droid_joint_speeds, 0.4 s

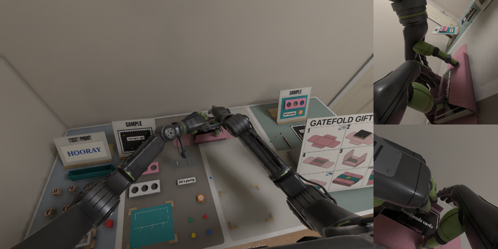R joints 23 27 -28 96 10 -56 31, 580 -198 852, 28 2 -96, 96 5 28, 96, tips 17 -12 123, 21 106 124, 4 106 125, -13 106 121, -27 101 104. L joints 37 1 -48 64 66 -25 -65, 572 -140 843, 50 -35 -79, -18 85 -49, 28, tips 21 -24 124, 21 -67 125, 4 -67 125, -12 -68 121, -27 -69 109. Torso joints 458. Base. Head -7 49. Camera 99 -11 1424, 65 -8 -76, -12 -99 0

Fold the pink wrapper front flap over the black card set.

[-0.01, 0.00, 0.00, 0.00, 0.00, 0.02, 0.00, 0.00, -0.002, 0.002, 0.001, 0.000, 0.000, 0.000, 0.000, 0.000, 0.000, 0.000, 0.000, 0.000, 0.000, 0.000, 0.000, 0.00, -0.01, 0.00, -0.01, 0.01, 0.00, -0.01, 0.45, -0.010, -0.005, 0.003, 0.000, 0.000, 0.000, 0.000, 0.000, 0.000, 0.000, 0.000, 0.000, 0.000, 0.000, 0.000, 0.000, 0.000, 0.000, 0.000, 0.00, 0.00]
